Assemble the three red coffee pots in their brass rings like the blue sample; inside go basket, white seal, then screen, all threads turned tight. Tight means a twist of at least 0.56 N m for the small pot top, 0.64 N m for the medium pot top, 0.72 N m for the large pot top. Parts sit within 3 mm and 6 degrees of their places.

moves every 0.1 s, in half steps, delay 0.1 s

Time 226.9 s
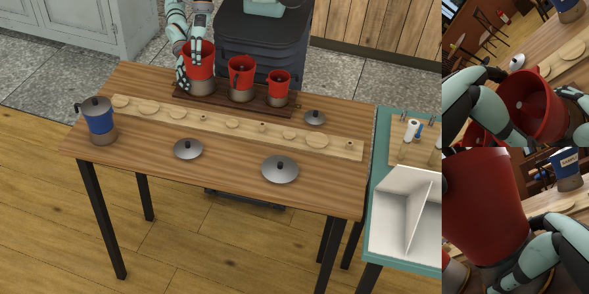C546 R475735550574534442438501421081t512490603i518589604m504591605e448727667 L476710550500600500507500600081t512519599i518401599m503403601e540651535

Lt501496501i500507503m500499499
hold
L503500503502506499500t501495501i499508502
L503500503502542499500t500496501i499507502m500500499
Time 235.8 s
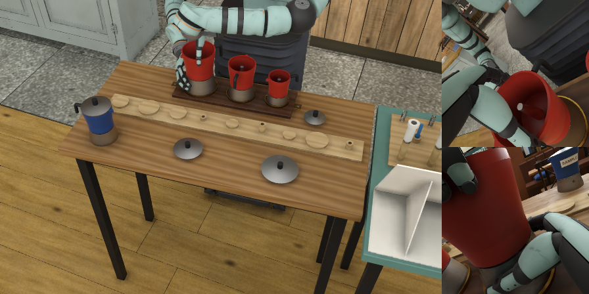C546 R475735550574534442438500421081t512489603i518589604m503591605e448727667 L477711550500600501502501400081t513516600i518404601m503407603e546669533

Lt500495502i500506502m500502500
Lt500501500i499500500m500499500
Lt500502499i500499499m500499499
Lt498501499i500499500m500498499
Ri499488503m501484502 Lt500502498i500499499m500498498
Lt500504497i500496497m500495497
Lt501504496m500495497
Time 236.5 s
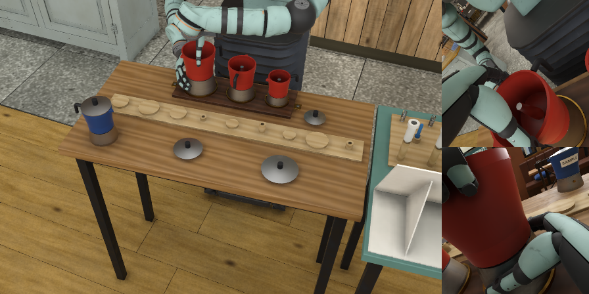C546 R475735550574534442438500421081t512489603i518589604m504591605e448727667 L477711550500600500502500400081t513520598i518401599m503405601e546670533

Lt499503497i500498498m501496498
Lt499501499m501497499
Li500501501
hold
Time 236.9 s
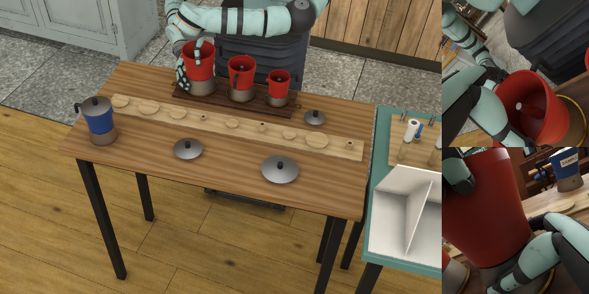C546 R475735550574534442438500421081t512490603i518589604m504591605e448727667 L477711550500600500502500400081t512523596i518399597m504399598e546670533

Li500501500
Li500501500
L502492501
L502474501
L502460499500492500500t501499501
L502470499500458500500
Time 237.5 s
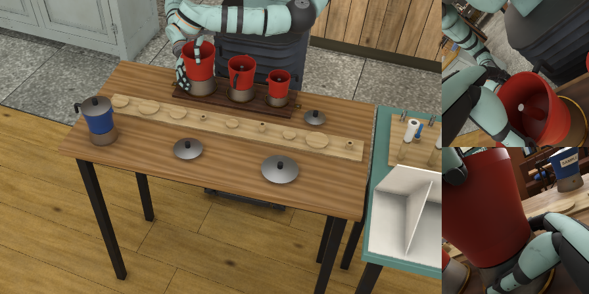C546 R475735550574534442438500421081t512490603i518589604m504591605e448727667 L477708550500600500503500400081t512523596i518400597m504399598e546667532

L502488501500420500500
L504496501500402500500
L504498501501400502500
L502498501501400502500
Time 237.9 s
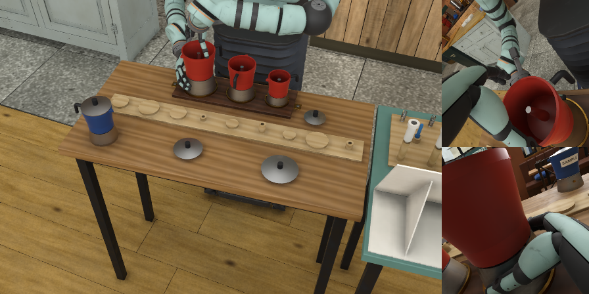C546 R475735550574534442438500421081t512490603i518589604m504591605e448727667 L477705550501600499566499425081t513522597i518400597m504399598e561668526

L501498502501400502500
L501498502501402502500e535460490
L501496504501402502500
L501496504501400502500
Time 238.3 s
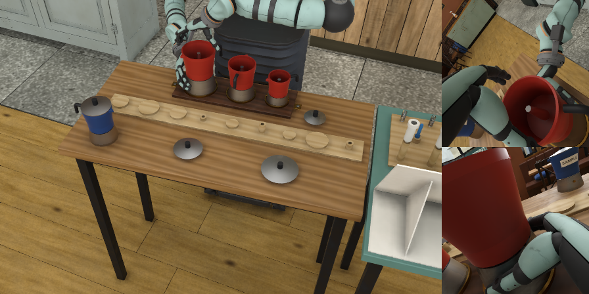C546 R475735550574534442438500421081t512490603i518589604m504591605e448727667 L477705550502600500600498491081t513522597i518400597m504399598e568659524

L502498501499400502500
L500498500499400502500
L500496500498400501500
L501496502498400501500
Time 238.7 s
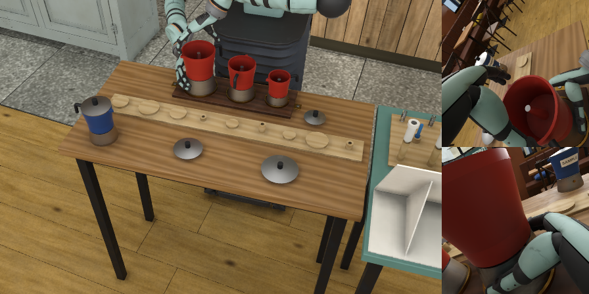C546 R475735550574534442438500421081t512490603i518589604m504591605e448727667 L476705550500600501584499555081t513522597i518400597m504399598e558648527

L501498502498400501500
Ri500488503m499484502 L500498500499400498500
L502500499499408498500
L502518501498444499500
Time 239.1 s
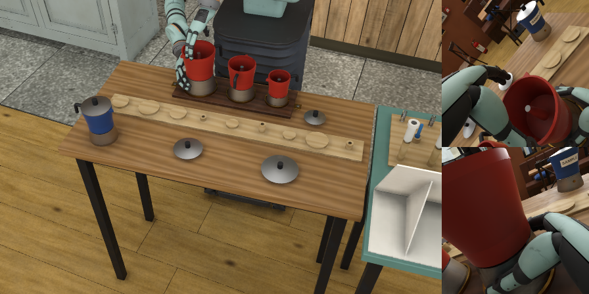C546 R475735550574534442438500421081t512490603i518589604m504591605e448727667 L476706550499600502523499597081t513522597i518400597m504399598e541634538

L502534501498480499500
L504526499
L504508499
hold
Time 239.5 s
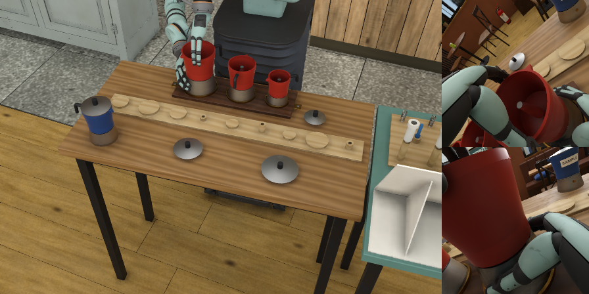C546 R475735550574534442438500421081t512490603i518589604m503591605e448727667 L476711550500600501507499600081t513522597i518400597m504399598e537636540

Lt500498501i500503502m500503502
Lt500492505i500508505m500508505
Lt500489507i500512507m500512507
Lt500493505i500501501m500512505
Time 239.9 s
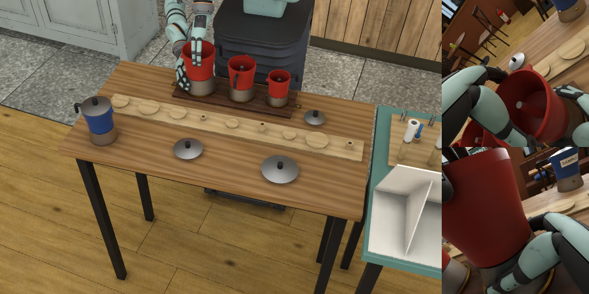C546 R475735550574534442438500421081t512490603i518589604m503591605e448727667 L476711550500600500507500600081t512519600i518401600m504406604e537636540

Lt501493502i500508503m500500499
Lt502482505i499516505m500502498
L502502501500506500500t502472506i499521505m500506499
L502500501500536500500m500508500
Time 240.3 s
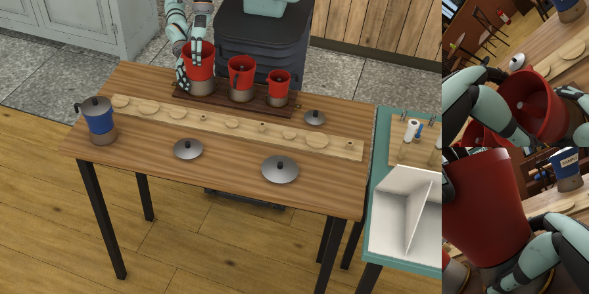C546 R475735550574534442438500421081t512490603i518589604m503591605e448727667 L476711550500600500509500600081t513515600i517405600m503406602e538636540

L502500501502566499500t501473505i500521506m500511502e555548451
L502500501502580499500
L502500501500584500500t500474504
L503502503500586500500t499475504
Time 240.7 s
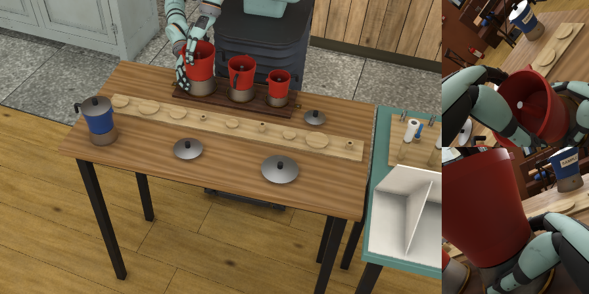C546 R475735550574534442438500421081t512490603i518589604m503591605e448727667 L476711550500600500560500580081t514514601i517405600m502407603e551647530

L503502503502584499500
L502502501502570499500
L502502501502554499500
L501502502502548499500t498476504i500522506m502512502
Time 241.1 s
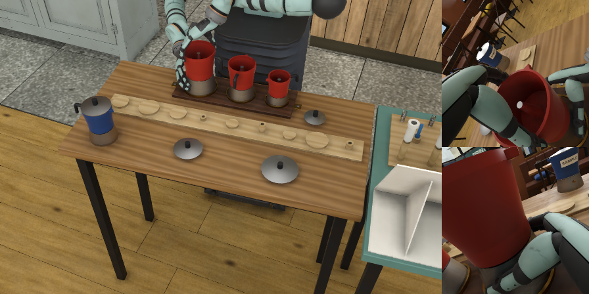C546 R475735550574534442438500421081t512490603i518589604m503591605e448727667 L477711550500600500592500539081t514513601i517404600m502407603e563655525

L501502502502544499500
L501500502502528499500
Lt496476504i501522506
L501502504
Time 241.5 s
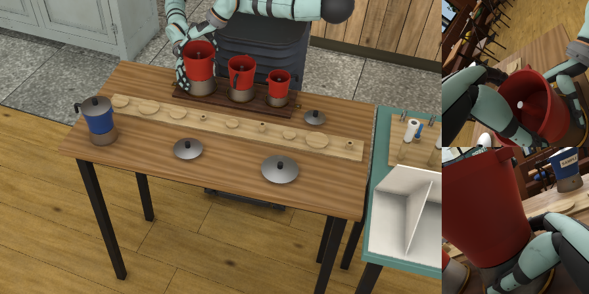C546 R475735550574534442438500421081t512490603i518589604m503591605e448727667 L476711550500600500598500521081t515514601i516404600m502407603e567656524

Lt493476504i502522506m503511502
L501502504499506498500
L501502504499524498500
L501502504500542500500t493476503
L503502503500548500500
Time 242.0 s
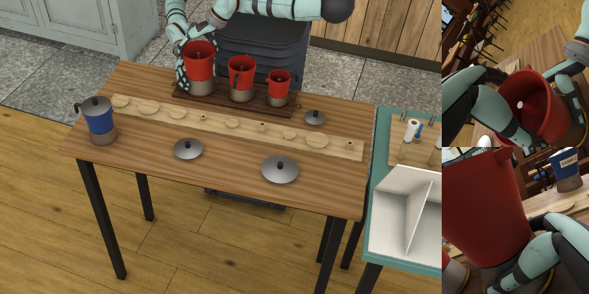C546 R475735550574534442438500422081t512490603i518589604m503591605e449727667 L476711550500600500599500511081t514514601i516404600m502407603e568657524

L503502503499546498500
Rt497530503i500489503m501483501 L501502504500532500500t491477503i502523506m504512501
hold
Lt488477502i503523506
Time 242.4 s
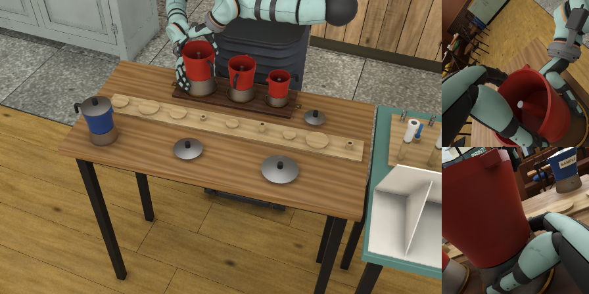C546 R475735551573534441437500422081t513490603i518589604m503591605e450728667 L476711549499600500599501488081t516513601i515404600m501407603e569658523

hold
L502502506499508498500t487477502m505512501
L502502506499520498500
L502502506500530500500t486478502i504522506
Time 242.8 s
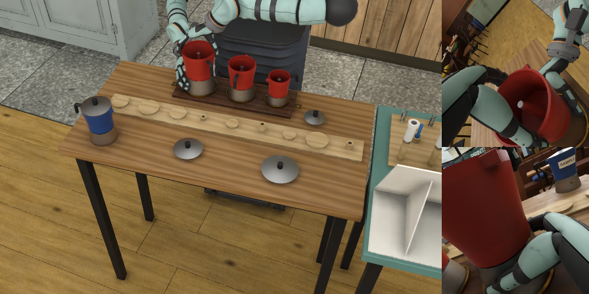C546 R475735551573534441437500422081t513490603i518589604m503591605e450728667 L477711549500600500599500486081t515513602i515404600m501407603e569658523

L502502506500524500500
Rt495529503i501488503 Lt486478502i504524507m505513502
hold
hold
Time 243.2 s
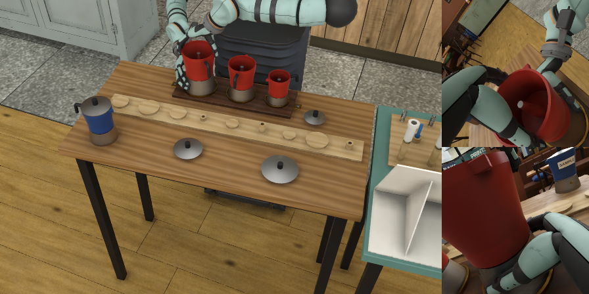C546 R475735551573534441437500422081t513490603i518589604m504590605e450728668 L476711549500600500597500477081t512514601i517404600m502407603e569659523

Rt497515503i500495502m500492502 Lt496489502i501512504m502506501
Rt500501500i499500500m500500501 Lt501499501i499500500m500499500
Rt500499500i500501499m500501499 Lt501500500i500499499m500499499
Rt500499500i500501499m500501499 Lt500501499i501499499m500498498
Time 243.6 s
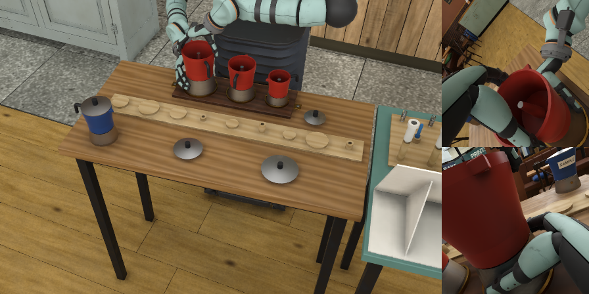C546 R475735550573534441438500422081t513487602i518590603m504592605e449728667 L476711549500600500597500476081t512517600i516402599m502406603e569659523

Rt500499500i500502499m500502498 Lt500500499i501499499m500498498
Ri500503498m500503498 Lt498501499i501498499m500497498
Rt499494496i500509494m500508494 Lt503508495i501493495m501492495
Rt499489492i500512492m500510493 Lt500509494i501492494
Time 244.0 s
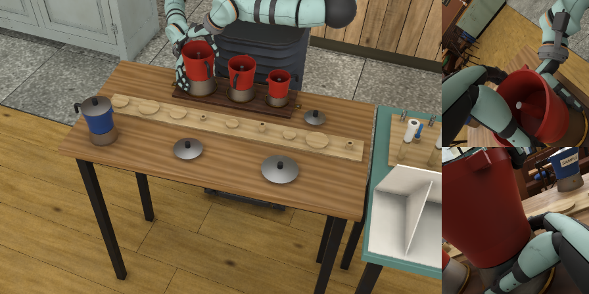C546 R475736550574534442439500421081t513484601i518594601m504596602e448727667 L476711550500600500597500474081t513519599i517399597m502401600e569659524

Rt500490492i500509494m500507496 Lt499507495i501496497
Rt499496496i500503498m500502499 Lt499501498i501501501
Rt500501500i500499501
Lt500499501
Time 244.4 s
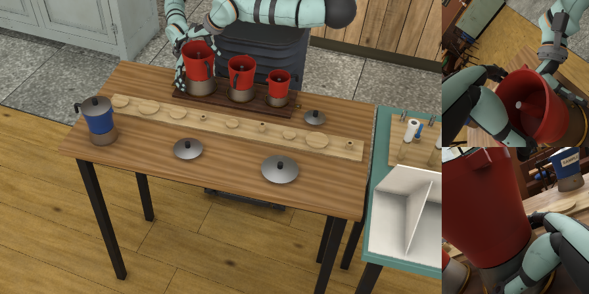C546 R475736550574534442439500421081t513475594i518602595m503602598e448727667 L476711550500600500596500474081t513526594i518395594m503397597e569659524

R501496502t500501501 L502496501
hold
L502496501
R502496501
R496492507 L502480501
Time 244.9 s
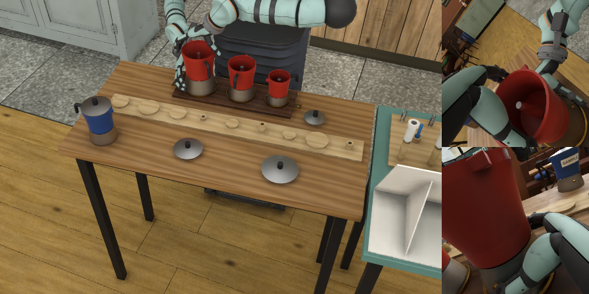C546 R475735550574534442439500421081t513477596i518601597m503602598e448727667 L477711550500600500596500474081t512525595i518397595m503396596e569659524

R480488518 L502452501
R466482528 L518440497500494500500t500496503i500507505m501505504
R455472538 L548446484500486500500t500490506i500512508m501511507
R455466538499496504500t500501500 L571466473500480500500t501489506i500514508m500512507
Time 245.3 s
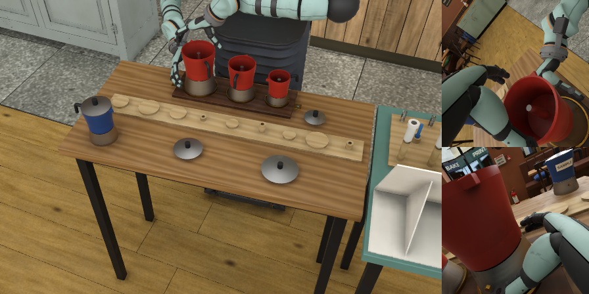C546 R469732555574534442439501421081t512477596i518601597m503602598e440721673 L479702549500600500597500477081t512523597i518400598m503399599e574651523

R461464532499490511500 L588492467502476499500i500515505m500513505
R465464516504488520500 L595510463502476499500t500495503i500515503m500512503
R464464498508486527500 L595518463501476498500t500496502i500509501m500511501
R461466486511486530500 L595520463499476498500t500495502i500509500m500511500
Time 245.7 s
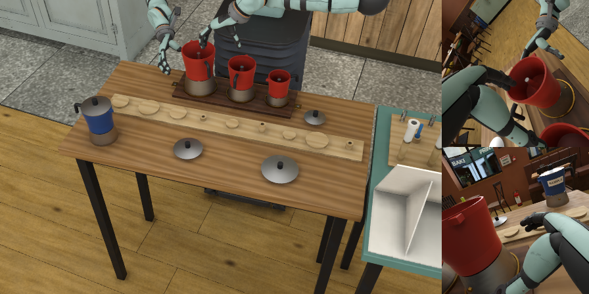C546 R460725560574544449445496417081t512479596i518601597m503602598e423708673 L498701541499600500600501495081t513513602i518419605m504415605e596650524

R460468484511486532500t501499500 L593522463499476498500t500491502i500511500m500512500
R460466484511486532500 L594522465501476498500t500489501i500513500m500512500
R460466484511486532500 L596520466502476499500t500489501i500513500m500512500
R462466484509486533500 L596520464500476500500t500488500i500511500m500512500
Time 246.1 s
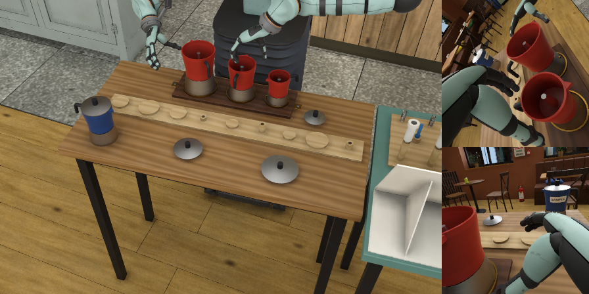C546 R449719556564567463458491410081t513478596i518601597m503602598e406692663 L521706532499600501599500515056t513501604i518434605m504431605e617651531

R462466484509486533500 L594522465499476498500t500488500i500505500m500505500
R460468484511486532500 L592520466499476498500t500489500i500503500m500505500
R460468484511486532500 L592520464499478498500t500489500m500503500
R461468486511486532500 L592524464499476498500t500498500i500502500m500501500
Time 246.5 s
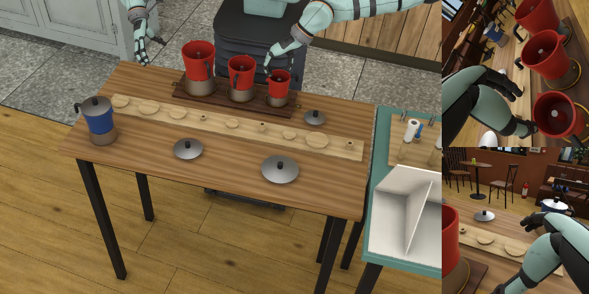C546 R440713553549584476471489405081t513478596i518601597m503602598e396671654 L542711523500600500594500533035t513487605i518440605m504439605e634650544

R463468486511486532500 L590528466500476500500t501490498i499508498m500505499
R462468484511486532500 L584536468500478500500t500497500i499500500m500501500
R460470484511486532500 L573548473499478498500t500494500i500502500m500502500
R458472485511486532500 L553554481499480498500t501486497i500506499m500504499
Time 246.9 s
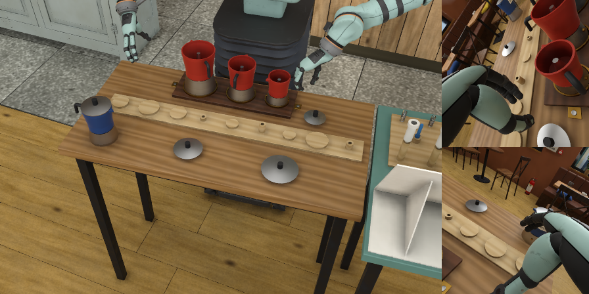C546 R432707550531594486482492402081t513478596i518601597m503602598e395654645 L558719517500600500588500547027t513482604i517443605m504441605e643649554

R458474485511486532500 L528556490500484500500t500499500i500499500m499500500
R461480486511486532500 L512544497500490500500t499503501i500496501m500498501
R461492486511484532500 Lm500497501
R472498489509488524500 L501500502
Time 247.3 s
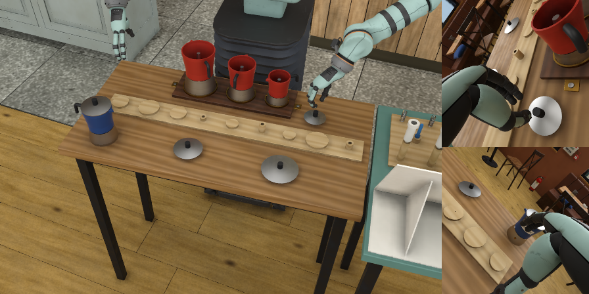C546 R421703546505600499496499400081t513478596i518601597m503602598e394655639 L564730514500600501583500556026t513480605i517442605m503441605e644653554

R489498497503496512500
hold
hold
hold
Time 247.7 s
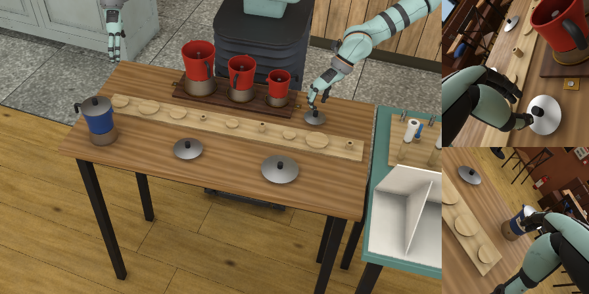C546 R419704545500600500498500400081t513478596i518601597m503602598e393656638 L564730514500600500583500556027t513481605i517441606m503441605e644653554

hold
hold
L499498502
hold
hold
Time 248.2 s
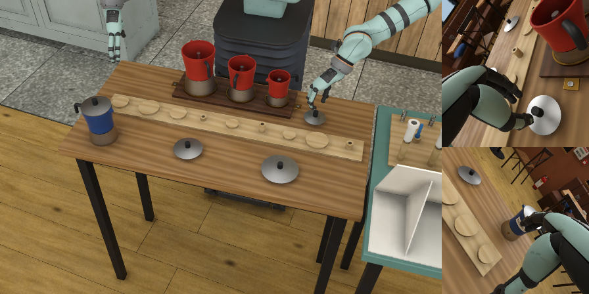C546 R419704545500600500498500400081t513478596i518601597m503602598e393656638 L564730515500600500583500556027t513481605i517441606m503441605e644653554

hold
L501518502e493506490
L501540502
L501540502
L501532502
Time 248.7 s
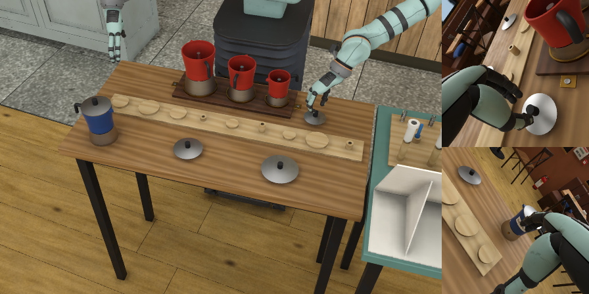C546 R419704545501600500498500400081t513478596i518601597m503602598e393656638 L564736515500600501583500556027t513481605i517441606m503441605e642656552

L502518501
hold
hold
Lt500495500i500504500m500503500
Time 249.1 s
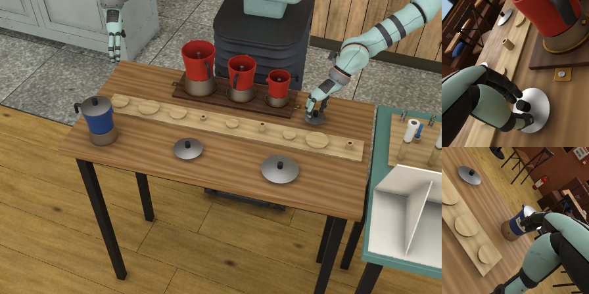C546 R419704545500600500498500400081t513478596i518601597m503602598e393656638 L564739515500600501583500556027t513481605i517441606m503441605e642658552

Lt500493500i500506500m500505500
Lt500493500i500506500m500505500
Lt500494500i500506500m500505500
Lt500494500i500506500m500505500
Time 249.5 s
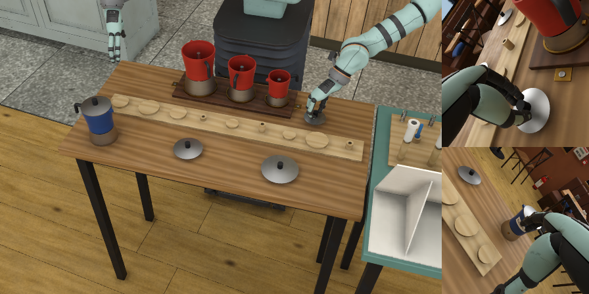C546 R419704545500600500498500400081t513478596i518601597m503602598e393656638 L564739515500600501583500556013t513473605i517448606m503447605e642658552

Li500505500m500505500
Lt500499499i500501499m500505500
Lt501494498i500505498m500500499
L501498502t501490496i500508497m500500498
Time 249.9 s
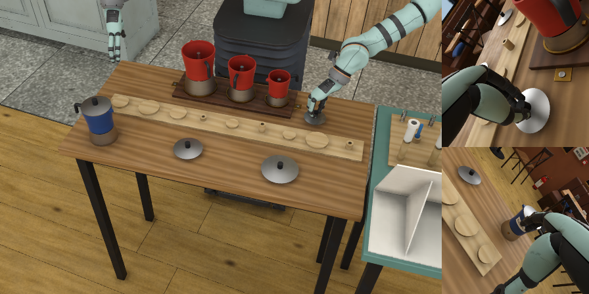C546 R419704545500600500498500400081t513478596i518601597m503602598e393656638 L564739515500600501583500556010t513472605i518449606m503451605e642658552

Lm500500499
L501494502
L501472502498504501500t502492498
L499448504498510501500
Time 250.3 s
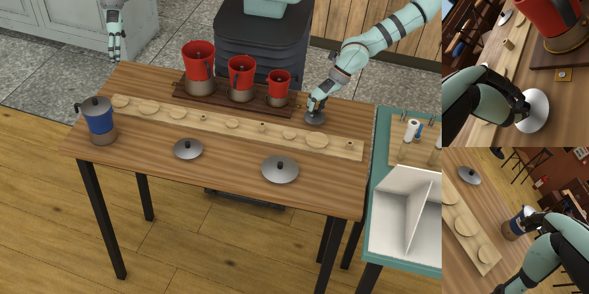C546 R419704545500600500498500400081t513478596i518601597m503602598e393656638 L564737514500600500584500555008t512471604i518449606m503451604e642656552

L494426508500522500500
L486412510500532500500
L474408518500536500500
L462412527502538499500
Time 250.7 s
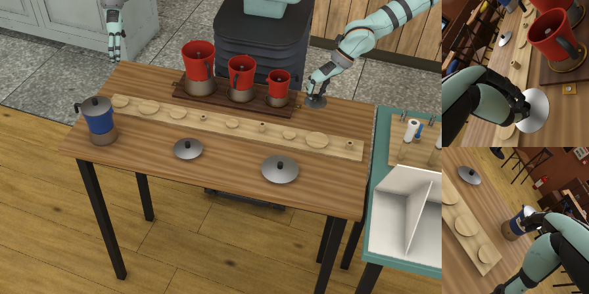C546 R419704545500600500498500400081t513478596i518601597m503602598e393656638 L559717517500600499594500533008t512471604i518449606m503451604e643647555

L446426536502538499500
L433444544500538500500
L427460550500538500500
L425474550502536501500
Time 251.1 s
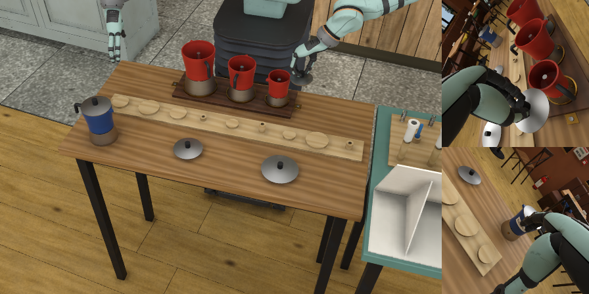C546 R419704545500600500498500400081t513478596i518601597m503602598e393656638 L547707526501600499600500508008t512471604i518449606m503451604e637645548

L436494545502530501500
L454510534500524500500
L476510519500514500500
L494502508501504502500
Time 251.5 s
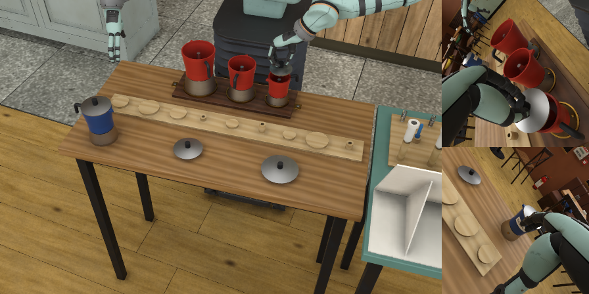C546 R419704545501600500498500400081t513478596i518601597m503602598e393656638 L536707533501600500599499490008t512471604i518449606m503451604e629648540

hold
hold
hold
hold
L504510501502500506500
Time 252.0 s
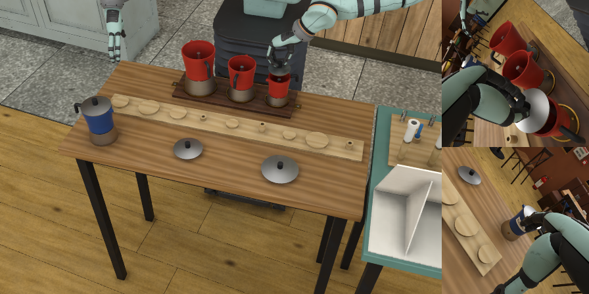C546 R419704545500600500498500400081t513478596i518601597m503602598e393656638 L536707533500600500599500490008t512471604i518449606m503451604e629648540

L508524500503500510500t503492498i499509497
L508528500e505514503
L504524501e497508497
L501512502
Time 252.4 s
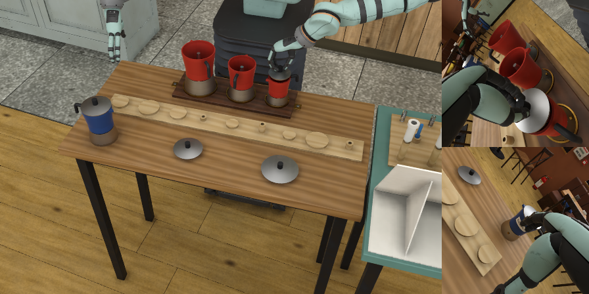C546 R419703545500600500498500400081t513478596i518601597m503602598e393656638 L537713532496600501599504490008t513471605i518449606m503451604e631651541

hold
hold
hold
hold
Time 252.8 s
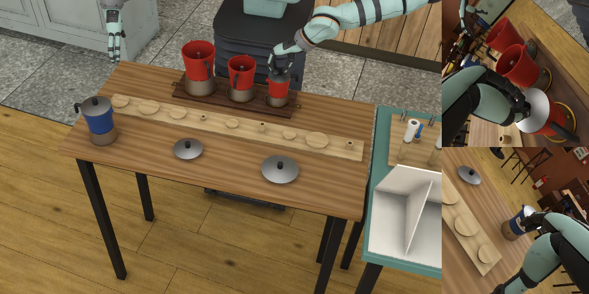C546 R419704545500600500498500400081t513478596i518601597m503602598e393656638 L537714533496600501599504490008t513471605i518449606m503451604e631651540

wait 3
Lt501496499i500504499
Lt499500500i500501500
Lt500501500i500499500m500499500
Lt500502500i500498500m500498500
Lt501502500i500498500m500497500
